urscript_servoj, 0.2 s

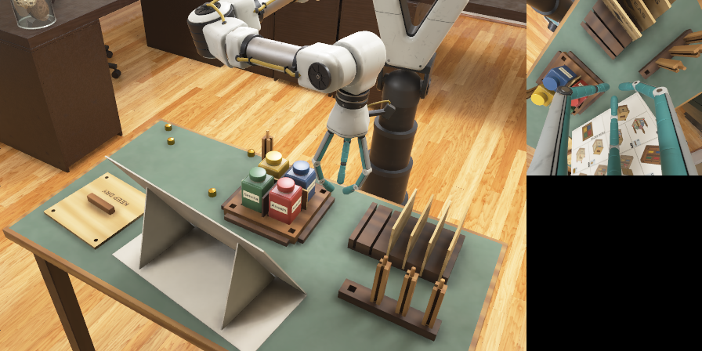R joints 77 30 -76 100 -101 100 -122, 468 -37 1008, -1 -1 -100, 99 16 -1, 21, tips 0 -17 199, 15 8 199, -15 9 200. Torso joints 439. Base. Camera 1285 149 1691, -71 -32 -62, -41 91 0
servoj([1.3376, 0.5245, -1.3282, 1.7409, -1.7616, 1.7396, -2.1225])
rq_move(224)
set_thumb([0.000, -0.017, 0.199])
set_index([0.015, 0.008, 0.199])
set_middle([-0.015, 0.009, 0.200])
set_torso([0.439])
set_base([0.000, 0.000, 0.0000])

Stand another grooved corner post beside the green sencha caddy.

servoj([1.3722, 0.3366, -1.3402, 1.4841, -1.7878, 1.7207, -2.1809])
set_index([0.014, 0.008, 0.199])
set_middle([-0.015, 0.009, 0.199])
set_base([0.000, 0.000, 0.0001])
